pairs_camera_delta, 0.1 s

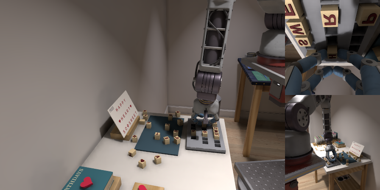R 263 104 852, 19 59 79, -97 -3 25, 16, tips 19 -16 147, 18 16 146, -18 8 143, -18 -7 143. Base. Camera 491, -6 -91 -40

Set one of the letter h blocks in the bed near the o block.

position x=+0 y=-3 z=-1 rotation rx=+0.0 ry=+0.0 rz=+0.0 grip=+4 thumb thumb_x=+0 thumb_y=-2 thumb_z=+0 index index_x=+0 index_y=+3 index_z=+0 middle middle_x=+0 middle_y=+3 middle_z=+0 ring ring_x=+0 ring_y=-3 ring_z=+0 | base forward=+0 left=+0 turn_left=+0.0
